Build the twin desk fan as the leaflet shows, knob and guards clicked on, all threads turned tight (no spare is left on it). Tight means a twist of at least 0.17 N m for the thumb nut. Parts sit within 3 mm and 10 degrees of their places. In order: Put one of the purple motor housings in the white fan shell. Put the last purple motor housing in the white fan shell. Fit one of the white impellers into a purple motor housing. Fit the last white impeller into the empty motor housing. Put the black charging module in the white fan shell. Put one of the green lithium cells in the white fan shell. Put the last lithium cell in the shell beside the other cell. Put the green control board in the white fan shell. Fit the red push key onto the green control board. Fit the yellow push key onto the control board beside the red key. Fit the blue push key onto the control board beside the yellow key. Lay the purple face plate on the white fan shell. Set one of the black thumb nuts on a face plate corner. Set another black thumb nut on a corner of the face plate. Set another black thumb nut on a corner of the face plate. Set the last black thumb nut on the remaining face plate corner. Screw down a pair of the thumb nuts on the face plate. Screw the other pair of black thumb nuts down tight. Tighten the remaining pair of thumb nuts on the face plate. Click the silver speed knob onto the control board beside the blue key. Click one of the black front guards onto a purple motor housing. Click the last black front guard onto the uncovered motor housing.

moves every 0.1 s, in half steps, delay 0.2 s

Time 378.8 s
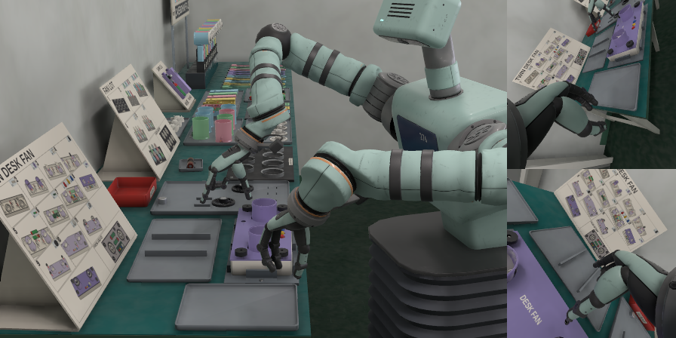C517 R479631615500600500401500483058t513492604i513588604m505537563e510558689 L508624509500600500574500433031t513482604i520439606m505438605e595577478

R445520591500562500500t500511500i500486501
R441522598499568502500t500512500i500487500
R439524601501570503500t500507500i500488500
R439522601502570501500t500504500i500496500
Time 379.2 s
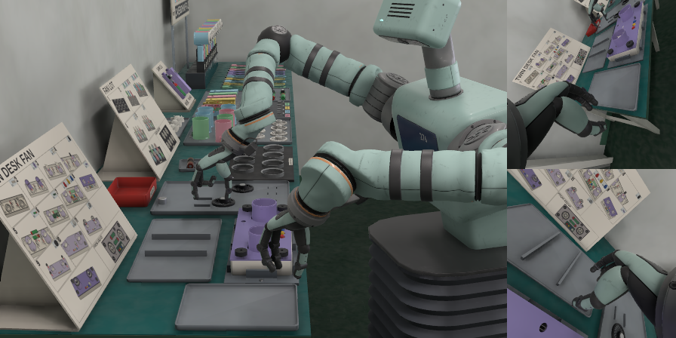C517 R468635632501600500403501524033t513508605i513571606m505537563e510561693 L508624510500600500574500433031t513482604i520439606m505438605e595577478

R439522601502570501500t500502500i500496500
R439522601502568501500t500503500
R439524601502570501500t500504500i500497500
R440524600501570503500t500505499i500494499m500500499
